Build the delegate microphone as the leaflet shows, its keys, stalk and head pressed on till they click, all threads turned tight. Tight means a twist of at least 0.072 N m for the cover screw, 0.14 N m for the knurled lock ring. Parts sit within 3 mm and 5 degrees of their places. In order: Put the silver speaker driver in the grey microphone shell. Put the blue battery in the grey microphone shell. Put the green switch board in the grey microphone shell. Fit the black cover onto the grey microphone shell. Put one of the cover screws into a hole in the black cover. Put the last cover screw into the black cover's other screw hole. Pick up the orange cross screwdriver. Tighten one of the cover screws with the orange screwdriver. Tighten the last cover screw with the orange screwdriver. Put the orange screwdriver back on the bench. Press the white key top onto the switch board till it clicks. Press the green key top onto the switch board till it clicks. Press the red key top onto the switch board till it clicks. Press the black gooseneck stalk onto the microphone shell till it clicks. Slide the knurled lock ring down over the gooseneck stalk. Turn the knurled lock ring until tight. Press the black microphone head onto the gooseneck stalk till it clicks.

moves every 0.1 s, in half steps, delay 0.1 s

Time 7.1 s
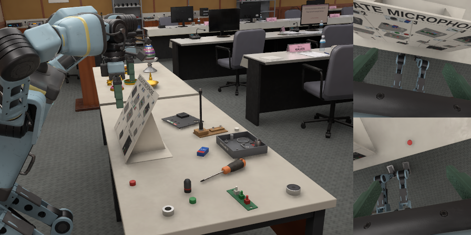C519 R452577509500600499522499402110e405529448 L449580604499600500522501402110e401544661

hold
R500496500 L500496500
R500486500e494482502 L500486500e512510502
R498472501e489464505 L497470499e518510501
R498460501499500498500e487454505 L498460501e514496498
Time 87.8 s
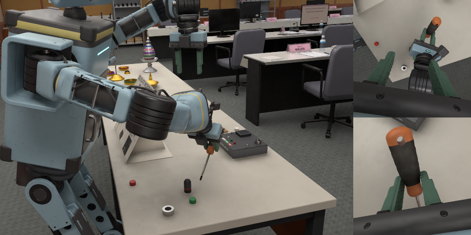C519 R525625525526579556591500458028e486562428 L507562527500600501596500473058e490509603

R466462496532472489500e471482456 L475524471498454501500
R471470497529476492500 L482522477498462501500
R472472494527478493500 L481522475500464500500
R469468493528478495500e450558468 L482516477500470500500
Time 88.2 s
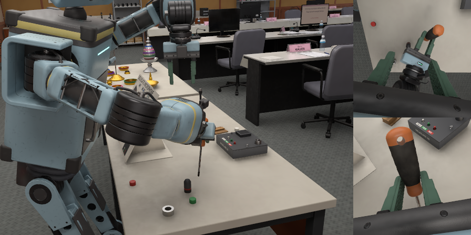C519 R517617524517560578598501478028e478559415 L502568521500600500600500508058e491510597

R465466495531474496500e441584472 L488510486500480500500
R465468493533474497500 L492508490500486500500
R465466493533474497500 L493510492500486500500
R454454488540468499500 L495504493500490500500
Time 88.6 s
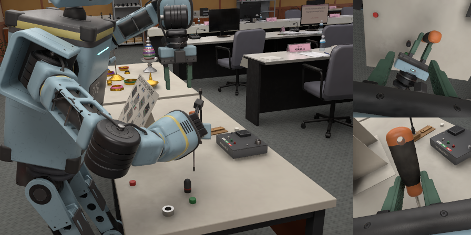C519 R510610522503540592600502496028e467573410 L499571517500600500597500523058e491509594

R440444485551458503500
R448448484547464505500
R468462489532476504500
R483482496516488502500
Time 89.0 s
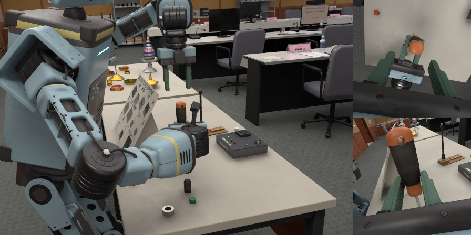C519 R500599518478509597598501522028e458585410 L499571516500600500597500526058e491509593

hold
R498500501
hold
L500502500
L500508500
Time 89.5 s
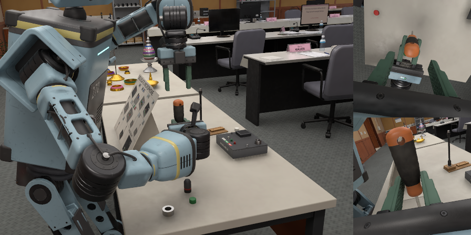C519 R498598518475505597597500525028e458587411 L499571516500600500597500526058e491509593

L500518500
L499530498
L499542498
L499550498
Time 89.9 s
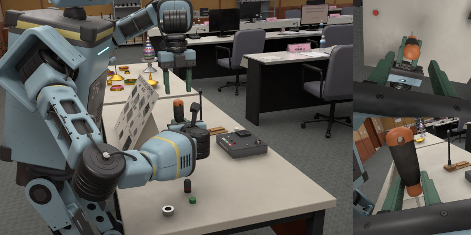C519 R498598518475505597597500525028e458587411 L499575516500600500597500526058e491511593

L500552500
L498548501
L500544500
L500534500
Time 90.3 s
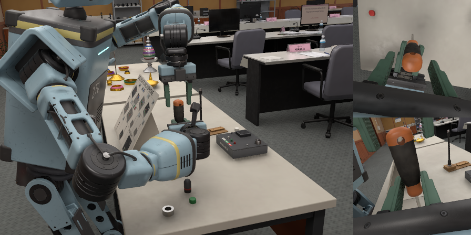C519 R498598518475505597597500525028e458587411 L499586516500600500597500526058e493516592

L500522500
L500510500
hold
hold
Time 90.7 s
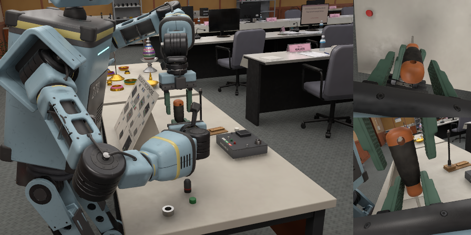C519 R498598518475505597597500525028e458587411 L499591516500600500597500526058e494518591

L500500500500500500460
L500500500500500500460
L500500500500500500460
L500500500500500500460
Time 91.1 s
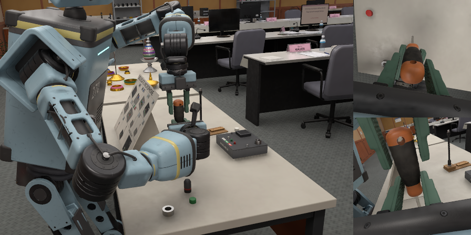C519 R498598518475505597597500525028e458587411 L499591516500600500597500526034e494519591

hold
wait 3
R500500500500500500522
hold
hold
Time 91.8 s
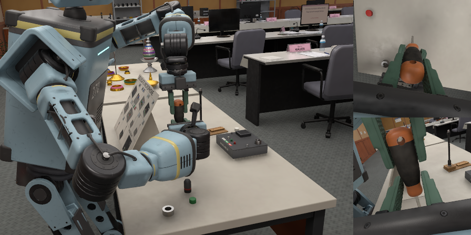C519 R498598518475505597597500525038e458587411 L499591516500600500597500526032e494519591

hold
R501500493
R504500479e488506498
R511498459e482506492
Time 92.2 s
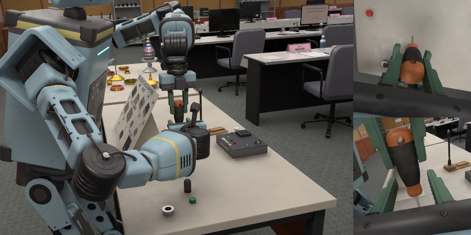C519 R498598518475505597597500525050e458587411 L499591516500600500597500526032e494519591

R517496435 L501500502
R518496428e478496483 L509500511500490500500
R515498442e483502490 L525498535500472500500
R509500468 L542498561500452500500
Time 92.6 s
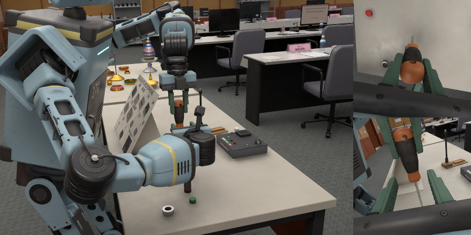C519 R502597506475505597597500525050e453587408 L499591517500600500596500528032e494518592

R504500488 L559498586500434500500e492488572
L570496599498422501500e485486581
L572498604498418501500
L572498604500418500500
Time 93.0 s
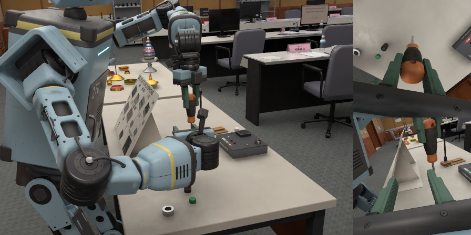C519 R503597501475505597597500525050e452587407 L511591534500600499573501568032e493516607

L572500603502418499500
L572496603501418497500
L572496604499418498500
L572498604499418498500e483500544
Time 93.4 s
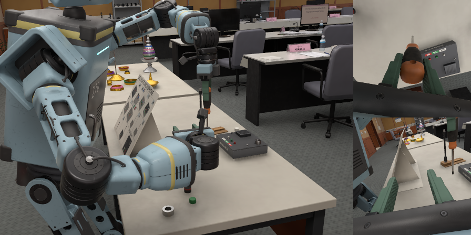C519 R503597501475505597597500525050e452587407 L526590556501600500521500598032e489517621

L572498604500418500500e487500531
L572496603500418500500
L572496603501418497500
L567502596502424499500
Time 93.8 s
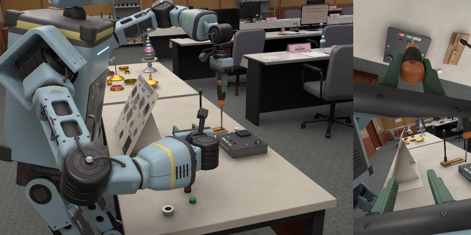C519 R503597501475505597597500525050e452587407 L542590578501600500460501592032e486517629

L556506581500436500500
L540512557499454498500
L520514529501476497500
L506510509502492499500
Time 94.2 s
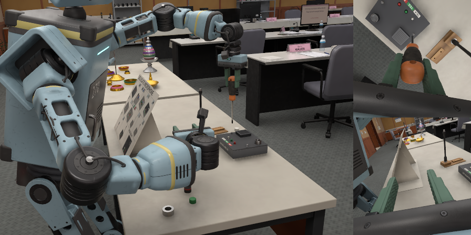C519 R503597501475505597597500525050e452587407 L554591596501600500422501563032e486521631

L500504500
hold
hold
L497508499
L497516497
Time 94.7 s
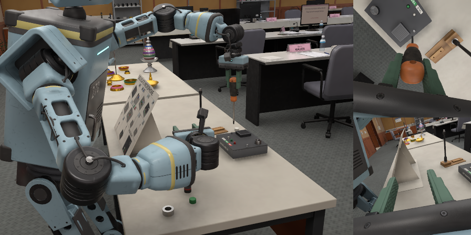C519 R503597501475505597597500525050e452587407 L555593597502600501420501560032e486522631

L494528496
L491532495498500501500
L492532497
L495526498
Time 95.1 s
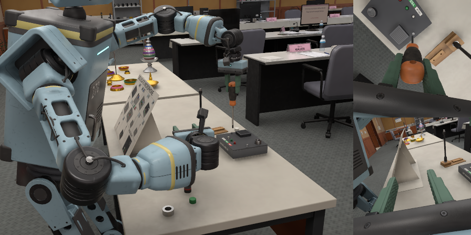C519 R503597501475505597597500525050e452587407 L553598596501600501420501560032e487524631

L497520499
L500514500
L500510500
L500510500
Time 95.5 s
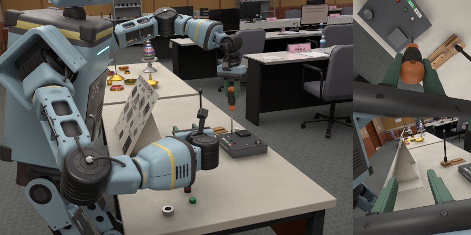C519 R503597501475505597597500525050e452587407 L553602596501600501420501560032e487526632

hold
hold
L500510500500526500500
L500510500500558500500
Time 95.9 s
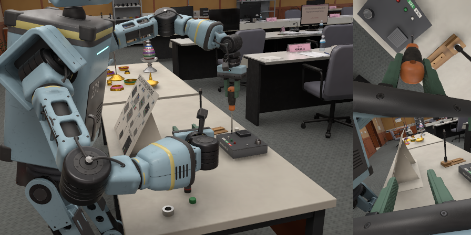C519 R503597501475505597597500525050e452587407 L553602596501600501421501562032e487526632

L500512500500588500500e500510506
L500512500500606500500e499510507
L500512500500614500500e497516510
L500512500500618500500e497518510
